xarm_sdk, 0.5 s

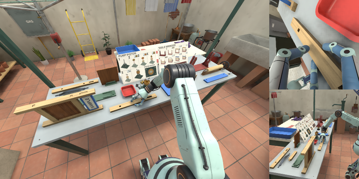R 500 136 848, -18 77 -61, 13 -60 -79, 41, tips 0 -21 146, 27 16 147, -29 16 146. Base. Head -9 49. Camera 50 198 1525, 65 -10 -75, -16 -99 0
arm.set_servo_cartesian([500.2, 135.9, 848.1, -127.9, 0.3, 12.7])
arm.set_gripper_position(247)
arm.move_thumb(0.0, -21.4, 146.2)
arm.move_index(27.5, 15.6, 146.5)
arm.move_middle(-28.6, 16.2, 146.3)
base.move(0.0, 0.0, 0.0)
head.move(-9.0, 48.7)

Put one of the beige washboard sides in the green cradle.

arm.set_gripper_position(219)
arm.move_thumb(0.0, -13.6, 146.2)
arm.move_index(27.7, 15.6, 146.4)
arm.move_middle(-28.7, 16.2, 146.3)
